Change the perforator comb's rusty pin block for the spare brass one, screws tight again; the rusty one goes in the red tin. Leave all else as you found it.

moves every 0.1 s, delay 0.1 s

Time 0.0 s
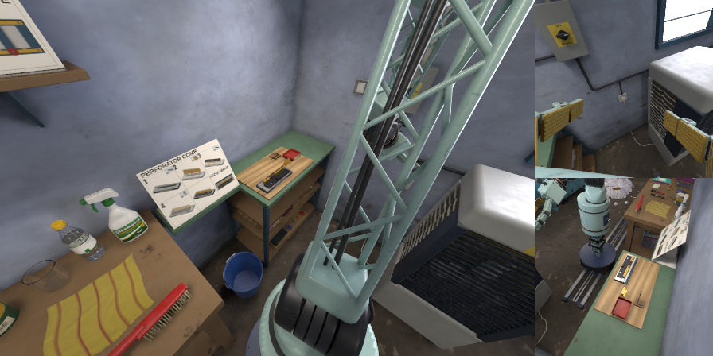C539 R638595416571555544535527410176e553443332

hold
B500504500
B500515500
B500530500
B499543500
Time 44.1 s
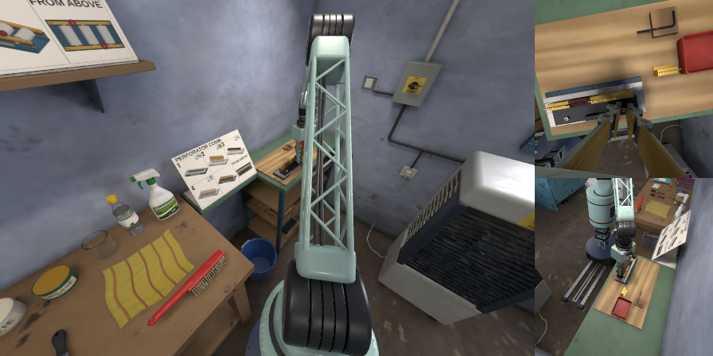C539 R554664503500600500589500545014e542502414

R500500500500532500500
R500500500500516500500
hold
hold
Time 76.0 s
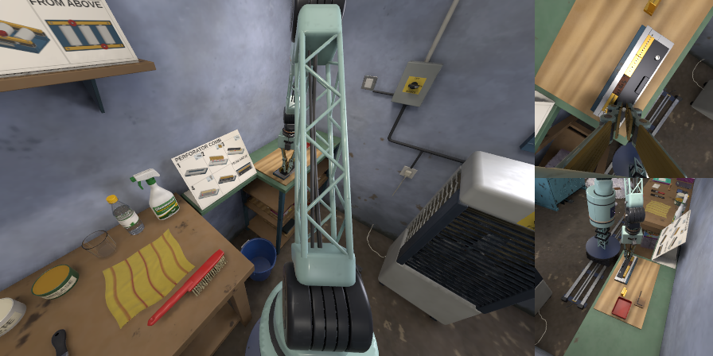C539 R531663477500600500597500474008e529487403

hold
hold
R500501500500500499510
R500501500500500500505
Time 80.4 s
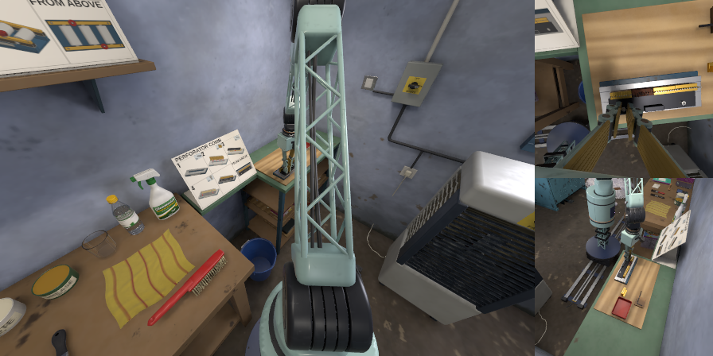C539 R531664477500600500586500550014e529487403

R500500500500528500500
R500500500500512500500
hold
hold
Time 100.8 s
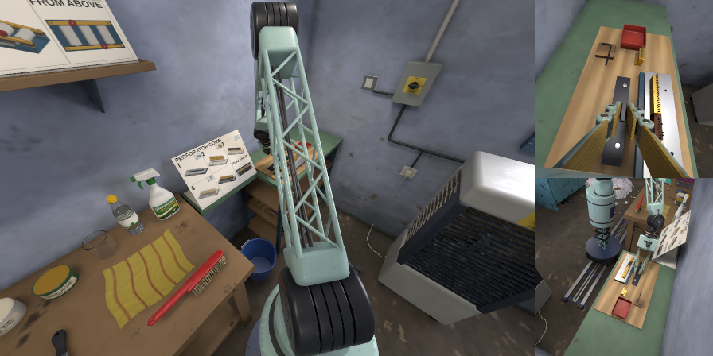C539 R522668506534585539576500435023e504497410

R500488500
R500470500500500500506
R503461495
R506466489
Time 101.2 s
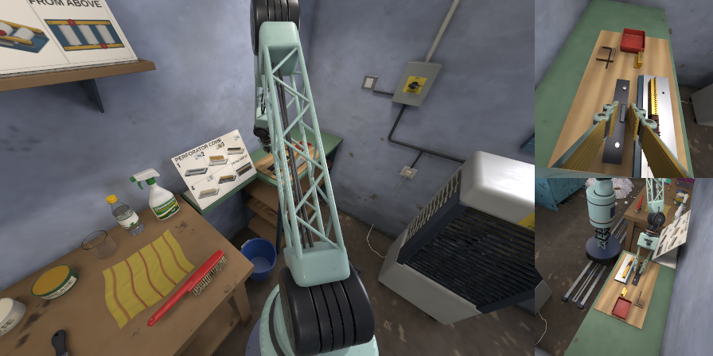C539 R522662506534585540576500435030e504493407

R511477481
R516486472
R516496471
R514505475
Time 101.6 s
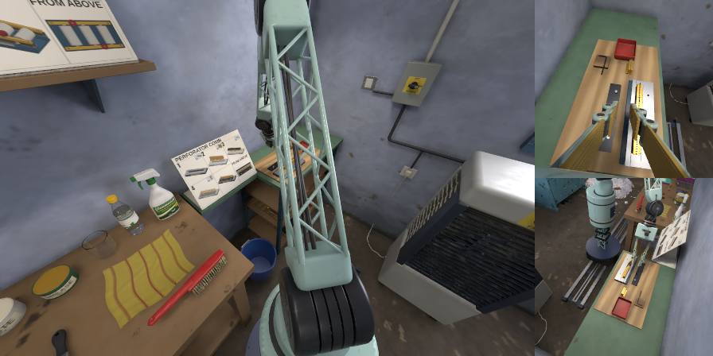C539 R526651498534585540576501435030e508482398

R510513483
R506519490
R502523496
R501524499
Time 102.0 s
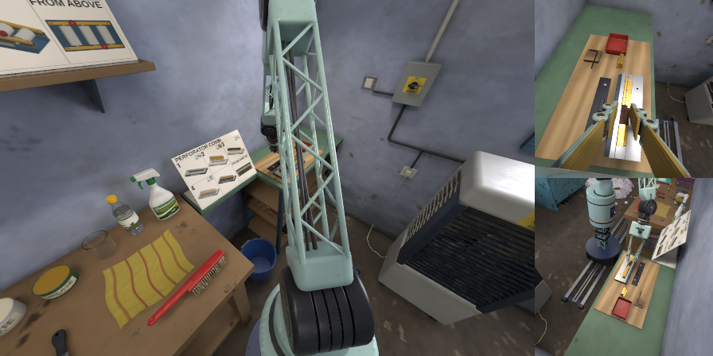C539 R531655491534585540576501435030e510482397

R500517500
R500507500
hold
hold
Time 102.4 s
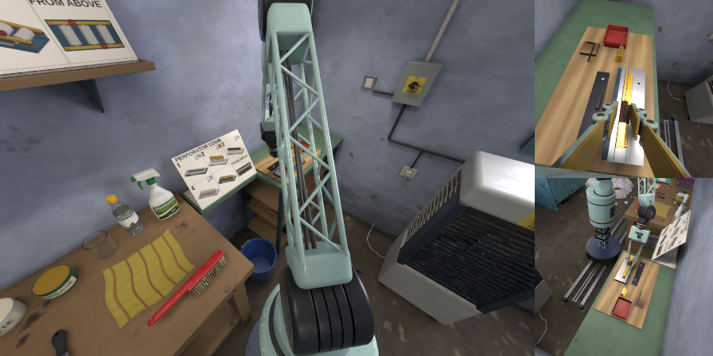C539 R531662490534585539576500435030e509486402

R500500500500500500471
hold
hold
hold
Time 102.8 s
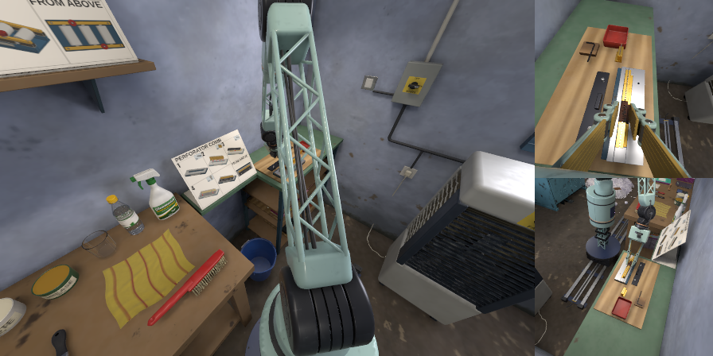C539 R531662490534585540576500435019e509486402

hold
hold
hold
R500491500
R500478500
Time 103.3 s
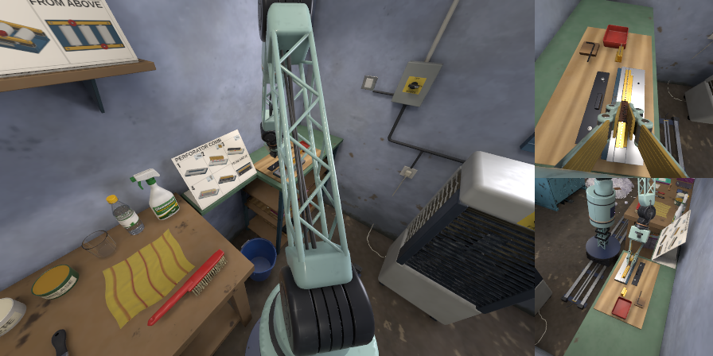C539 R531662490534585539576500435015e509486402

R500469499
R500467500
R502473505
R506478512
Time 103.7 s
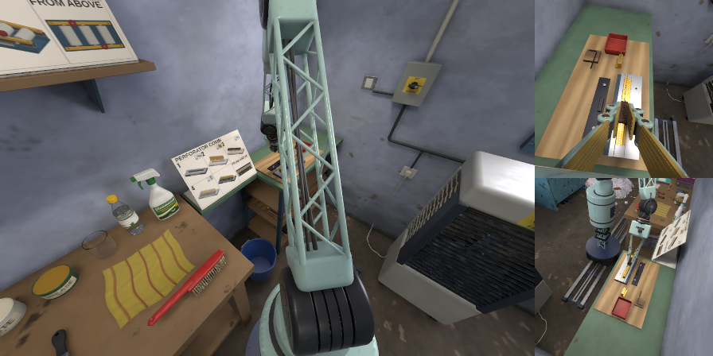C539 R531651490534585540576500435015e510479395

R512488523
R516495533
R520501541
R523505545
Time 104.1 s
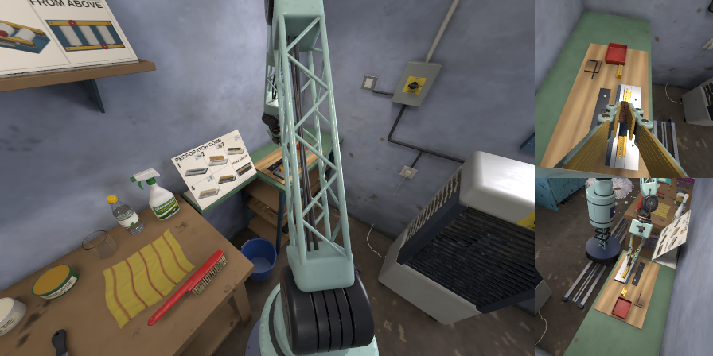C539 R535645499534586538575499434015e514479395

R525505548
R525505549
R525505548
R525505549
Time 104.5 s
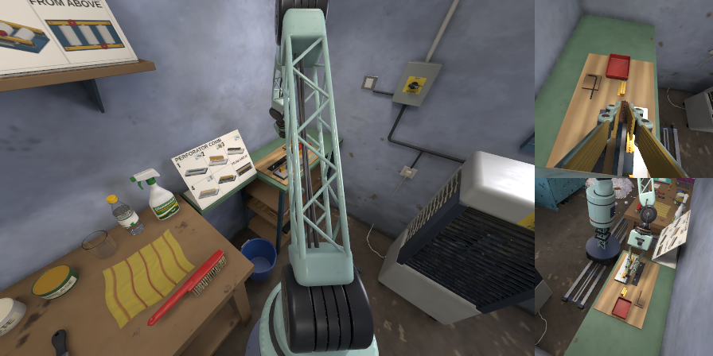C539 R545648519534587537575499434015e520490406

R525505549
R525506548
R526506548
R525506548
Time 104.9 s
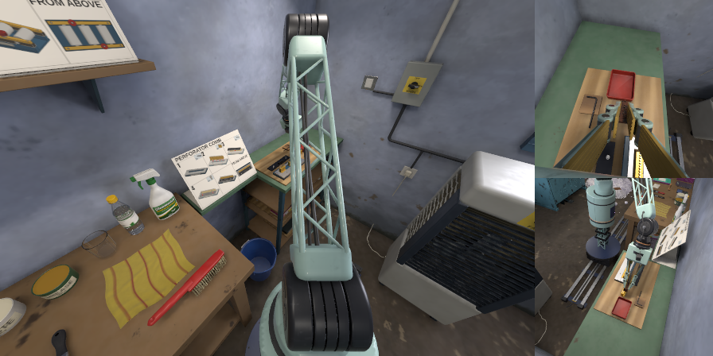C539 R556651540534587537575499434015e527504417

R519504534
R509501514
R502497502
hold
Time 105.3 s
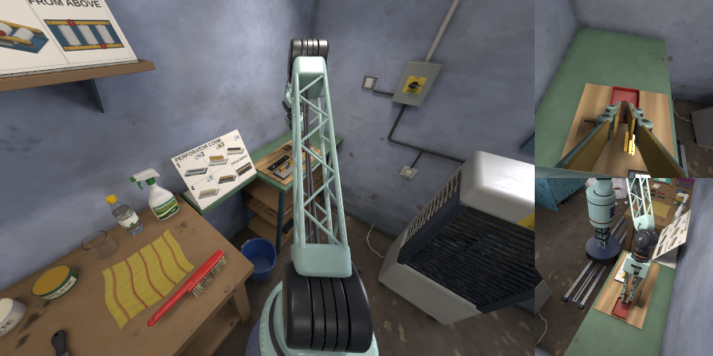C539 R563653554533586538575500434015e531515423

hold
hold
R506507509
R512516517
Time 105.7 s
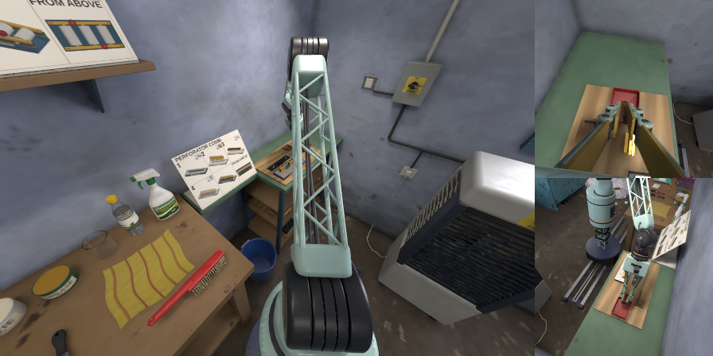C539 R563653554534585540576500435015e531514423

R512523516
R508520509
R504517505
R501516501
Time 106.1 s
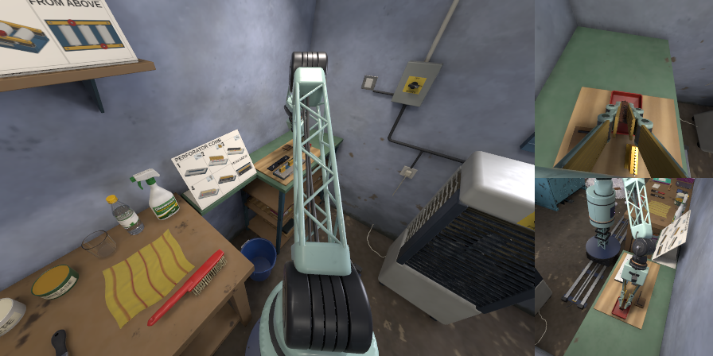C539 R567661560534586538575500434015e533524428

R500509500
hold
hold
R500502499500500500514
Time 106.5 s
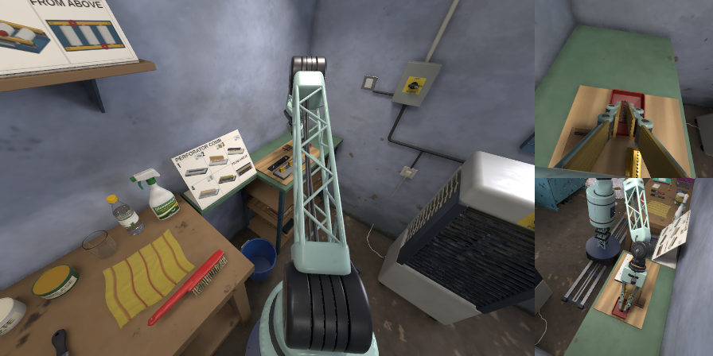C539 R568665560534585539576500435015e533527429

hold
hold
hold
R500496500
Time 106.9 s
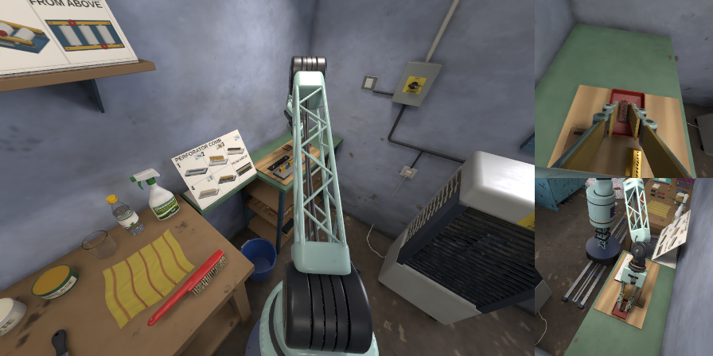C539 R568666560534585540576500435029e533527429

R500482500
R500468499
R497468493497501502500
R493481486493502504500
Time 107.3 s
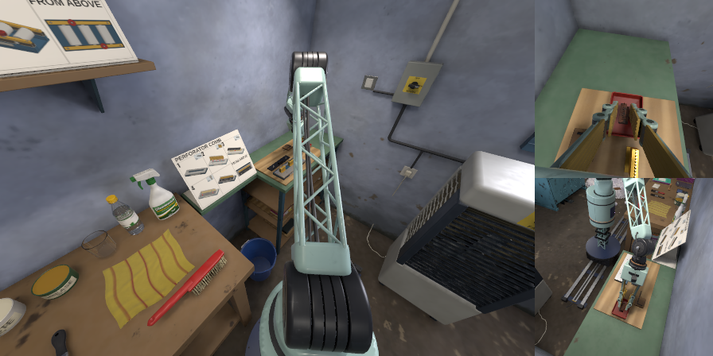C539 R568659560534585540576500435029e533522427

R489492477489502506500
R486497469486502509500
R484502464484502512500
R482505461482502515500
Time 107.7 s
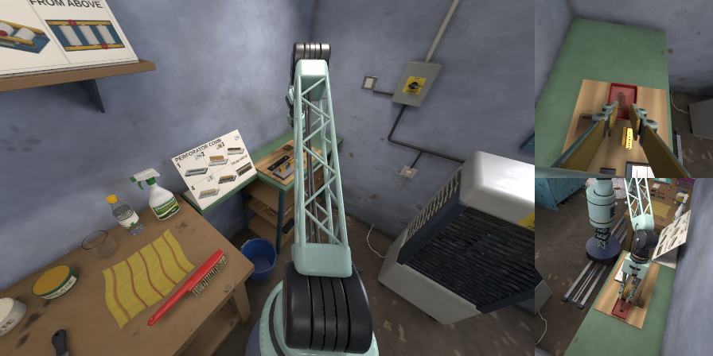C539 R563653550528592527574498433029e534517424

R482507460481501519500
R483506463483500520500
R490504477488499514500
R495502492494499507500
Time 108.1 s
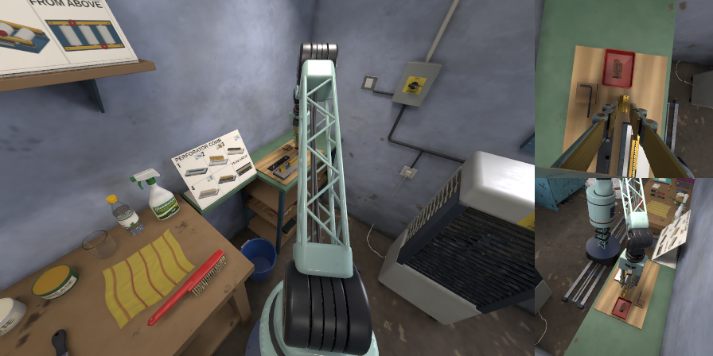C539 R556655534506600505574499432029e540518424

hold
hold
hold
hold
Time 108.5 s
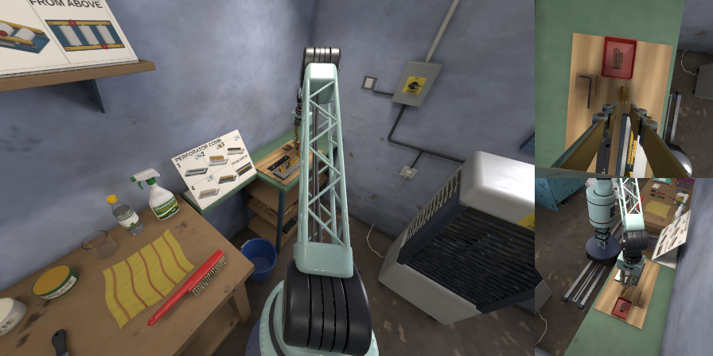C539 R555655532501600500574500433029e542521425

hold
hold
hold
R505508505
R510516511500501500500
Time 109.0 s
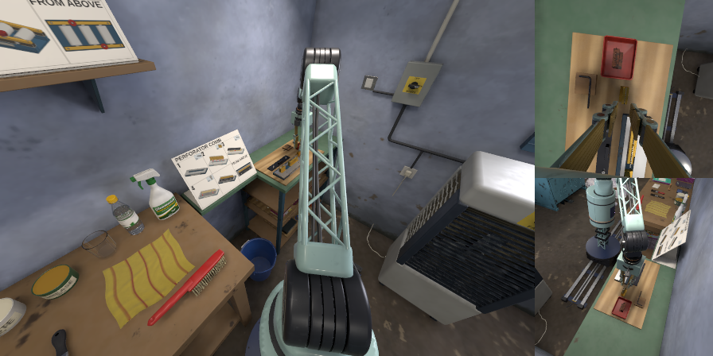C539 R555656532500600500574500433029e542521426

R510521512
R507519508
R503517504
R501517502
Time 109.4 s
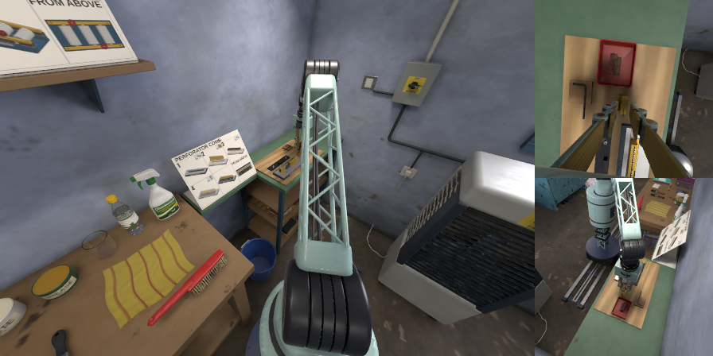C539 R559663536500600499574499432029e545530430

R500510501
hold
hold
hold
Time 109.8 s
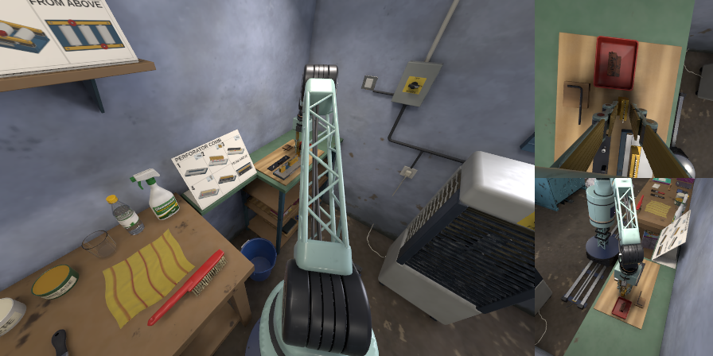C539 R559668536500600499574499432029e545533431

hold
R500500500500500500471
hold
hold
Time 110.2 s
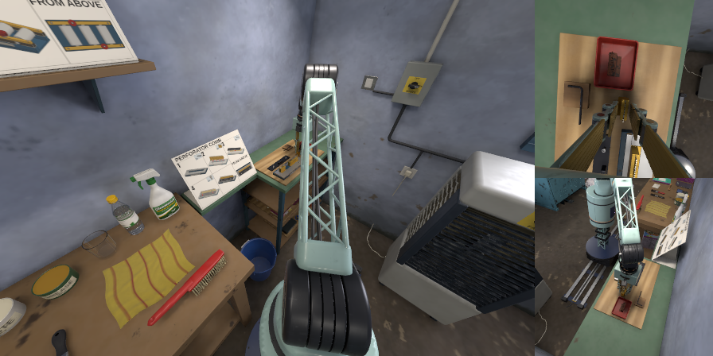C539 R559668536500600500574500432029e545533431

hold
hold
hold
R500494500
R500482500
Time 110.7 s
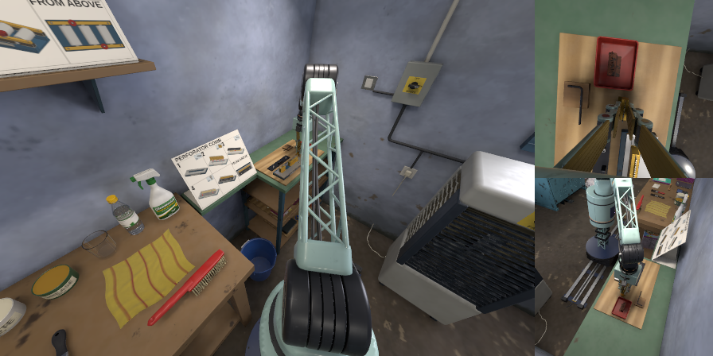C539 R559668536500600500574500432015e545533431

R500469499
R500461499500502500500
R498464497499507501500
R496471493499513501500
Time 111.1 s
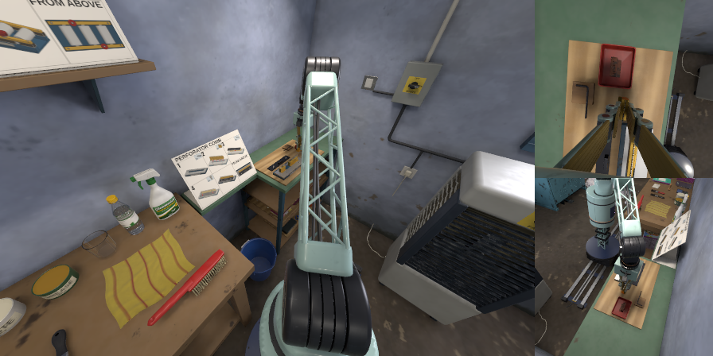C539 R559656536500600500573500432015e545526428

R494482489498521501500
R492490485497528501500
R491496483497533501500
R490499481497536500500
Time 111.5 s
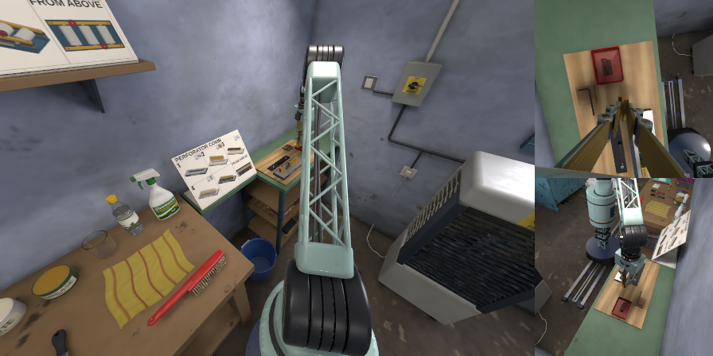C539 R557648532499600499549500413015e544518424

R490498480497537500500
R490499480496538500500
R490499480496538501500
R490499481496537501500
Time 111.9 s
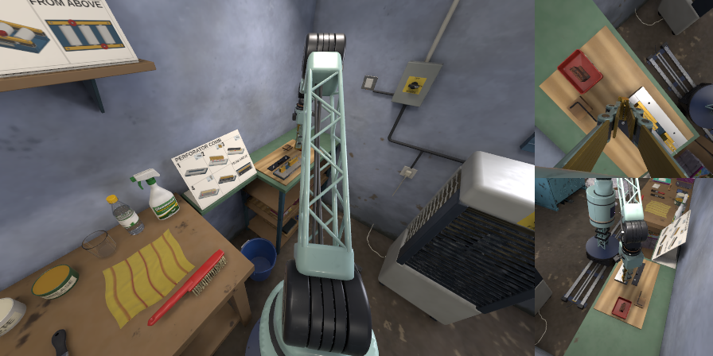C539 R552648523497600497494497400015e542511420

R490499481496537500500
R490499481496537499500
R489499480496537499500
R489499480496537499500
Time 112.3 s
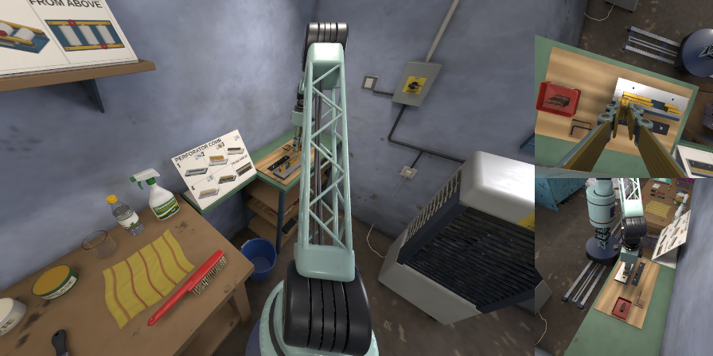C539 R548648515495600495441493420015e540506417

R490499480495537499500
R490499480495537499500
R489500481495538499500
R489498481495538498500
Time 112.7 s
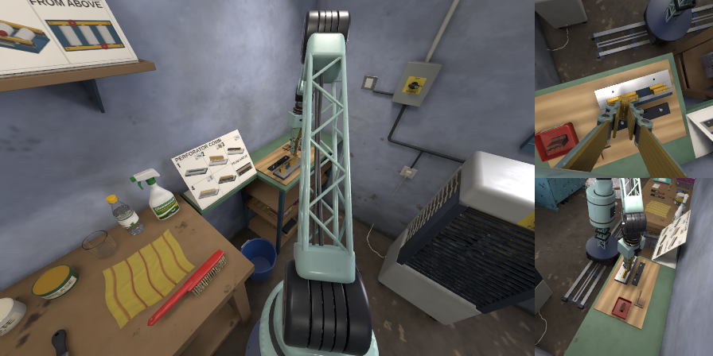C539 R543648506493600493407491465015e539500413

R490499481495537498500
R490500480495537498500
R490499481495535498500
R490500482495533498500
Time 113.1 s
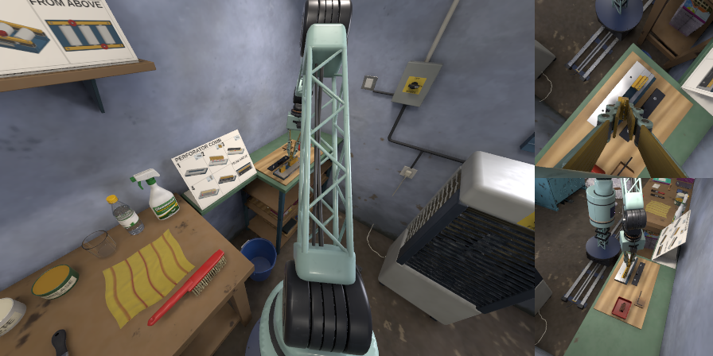C539 R538648497492599491403494523015e537495409

R492502485495529498500
R494505489496522499500
R497504493497513500500
R499502497498505500500
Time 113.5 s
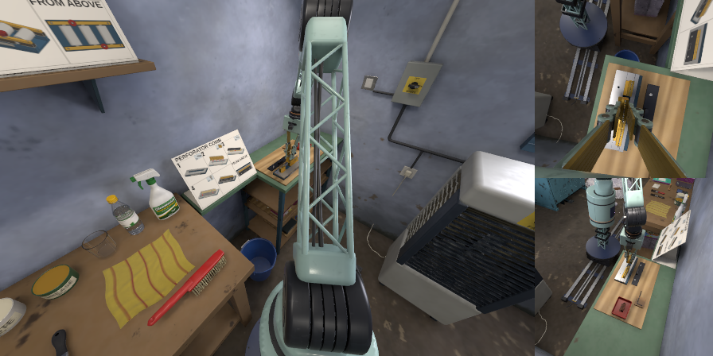C539 R535649491491599489422499562015e535492407

hold
hold
hold
R500508500
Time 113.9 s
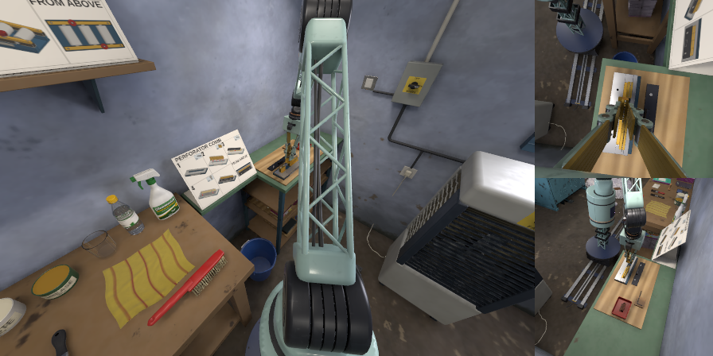C539 R534650490490599488424500565015e535493408

R500516500
R500516500
R501509500
R502502501
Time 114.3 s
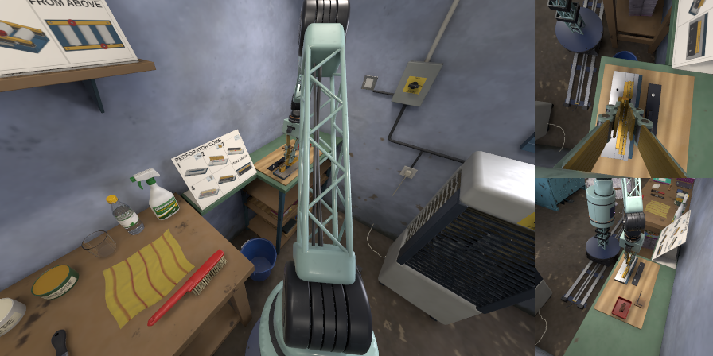C539 R534655490490599488424501565015e536496410

R502500502501501499500
R500500501505501496500
R498502498508500493500
R498503497509499492500
